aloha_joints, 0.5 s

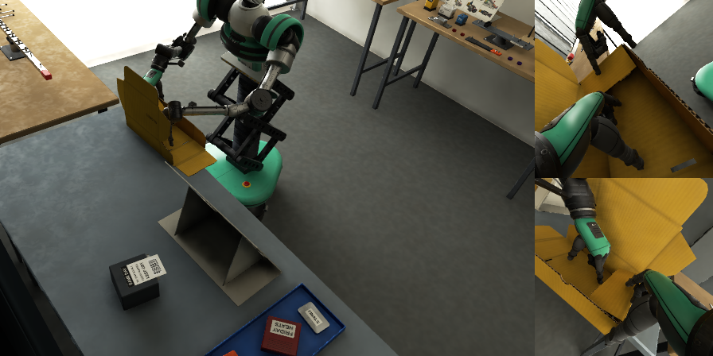R joints 25 23 -28 119 19 -74 29, 511 -65 871, 15 20 -97, 96 22 19, 69, tips 15 -12 123, 14 101 125, 6 44 75, -10 40 66, -21 39 59. L joints 62 23 -50 66 83 -76 -64, 569 73 812, 2 -1 -100, -1 100 -1, 74, tips 16 14 122, 15 -106 124, 6 -44 74, -10 -40 66, -21 -39 60. Torso joints 230. Base. Camera 1421 1293 2059, -57 -43 -70, -69 71 12
[1.075, 0.409, -0.878, 1.145, 1.455, -1.326, -1.116, 0.77, 0.016, 0.014, 0.122, 0.015, -0.106, 0.124, 0.006, -0.044, 0.074, -0.010, -0.040, 0.066, -0.021, -0.039, 0.060, 0.434, 0.400, -0.484, 2.082, 0.325, -1.284, 0.498, 0.72, 0.015, -0.012, 0.123, 0.014, 0.101, 0.125, 0.006, 0.044, 0.075, -0.010, 0.040, 0.066, -0.021, 0.039, 0.059, 0.230, 0.000, 0.000, 0.000]

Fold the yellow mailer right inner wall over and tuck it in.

[1.066, 0.393, -0.884, 1.098, 1.454, -1.315, -1.145, 0.61, 0.015, 0.010, 0.123, 0.015, -0.106, 0.124, 0.006, -0.044, 0.075, -0.010, -0.040, 0.066, -0.022, -0.040, 0.061, 0.552, 0.430, -0.519, 1.968, 0.451, -1.285, 0.311, 0.68, 0.015, -0.012, 0.123, 0.015, 0.092, 0.127, 0.006, 0.044, 0.074, -0.010, 0.040, 0.066, -0.021, 0.040, 0.059, 0.229, 0.000, 0.000, 0.000]
